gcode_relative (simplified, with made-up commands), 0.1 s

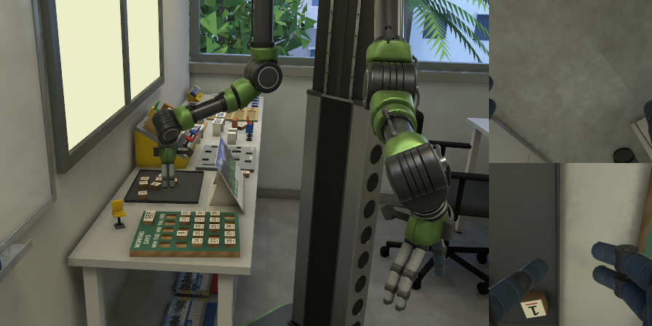R 304 -385 77, 0 2 -100, 57 82 1, 38, tips 0 -28 145, 12 27 146, -12 27 146. L 442 594 234, 0 0 -100, -100 0 0, 126, tips 0 75 145, 12 -74 147, -12 -74 147. Base. Camera 1198 956 720, -64 -69 -33, -74 67 3

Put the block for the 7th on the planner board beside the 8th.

T1 G91 G1 X-14.0 Y-22.6 Z-0.8 A-0.5 B0.2 C0.7 S37.8
